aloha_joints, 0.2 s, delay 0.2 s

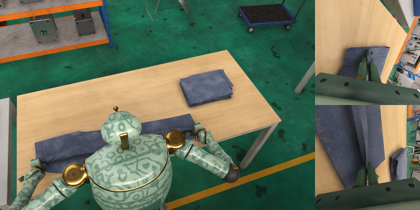R joints 113 142 -133 131 -132 27 -94, 281 -494 31, 75 -5 -66, 66 -3 75, 5. L joints 118 115 -141 126 36 -29 139, 390 466 30, 75 -1 -66, 66 -4 75, 7. Torso joints 286. Base. Camera -460 86 1437, 57 -24 -79, -37 -93 2
[2.064, 2.009, -2.455, 2.192, 0.634, -0.509, 2.433, 0.06, 1.967, 2.482, -2.326, 2.283, -2.300, 0.466, -1.633, 0.05, 0.286, 0.000, 0.000, 0.000]

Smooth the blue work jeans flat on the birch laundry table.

[2.057, 2.006, -2.447, 2.189, 0.640, -0.505, 2.429, 0.18, 1.952, 2.470, -2.323, 2.285, -2.315, 0.454, -1.601, 0.18, 0.287, 0.000, 0.000, 0.000]
